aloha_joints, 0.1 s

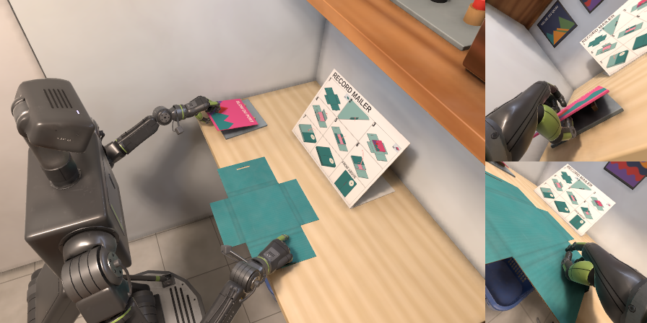R joints 16 38 -31 109 29 -43 15, 510 -154 -15, 33 17 -93, 83 41 37, 0, tips 33 78 94, 29 110 121, 5 40 64, -10 38 59, -22 37 55. L joints -8 28 27 103 55 -28 -25, 501 478 57, 70 7 -71, -71 -7 -70, 12, tips 17 -26 107, 18 -63 108, 6 -43 74, -10 -40 66, -21 -39 60. Torso joints 423. Base. Camera 226 -638 1062, 22 63 -75, 94 -34 -1
[-0.131, 0.487, 0.474, 1.796, 0.967, -0.483, -0.433, 0.13, 0.017, -0.026, 0.107, 0.018, -0.063, 0.108, 0.006, -0.043, 0.074, -0.010, -0.040, 0.066, -0.021, -0.039, 0.060, 0.272, 0.665, -0.539, 1.907, 0.508, -0.745, 0.256, 0.00, 0.033, 0.078, 0.094, 0.029, 0.110, 0.121, 0.005, 0.040, 0.064, -0.010, 0.038, 0.059, -0.022, 0.037, 0.055, 0.423, 0.000, 0.000, 0.000]

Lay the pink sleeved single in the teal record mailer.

[-0.129, 0.486, 0.482, 1.808, 0.956, -0.498, -0.421, 0.07, 0.017, -0.029, 0.106, 0.018, -0.058, 0.108, 0.006, -0.043, 0.075, -0.010, -0.040, 0.067, -0.020, -0.039, 0.060, 0.283, 0.660, -0.549, 1.894, 0.508, -0.772, 0.254, 0.00, 0.033, 0.078, 0.095, 0.028, 0.102, 0.124, 0.005, 0.040, 0.063, -0.010, 0.038, 0.058, -0.022, 0.037, 0.055, 0.423, 0.000, 0.000, 0.000]
